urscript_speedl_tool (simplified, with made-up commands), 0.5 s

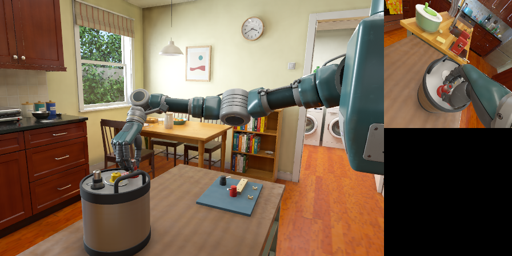R -180 266 730, 12 99 -7, -44 -1 -90, 18, tips 15 29 124, 24 62 125, 6 63 126, -10 40 61, -21 40 55. Base. Camera 1310, 0 19 98, 100 -2 0

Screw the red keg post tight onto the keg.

speedl(in_tool([-0.001, -0.003, -0.002, -0.16, 0.00, 1.06]), a=5)
rq_move(247)
set_thumb([-0.002, 0.002, -0.002])
set_index([0.000, 0.000, 0.000])
set_middle([0.000, -0.003, 0.000])
set_ring([0.000, 0.002, -0.005])
set_little([-0.001, 0.002, -0.006])
set_base([0.000, 0.000, 0.000])
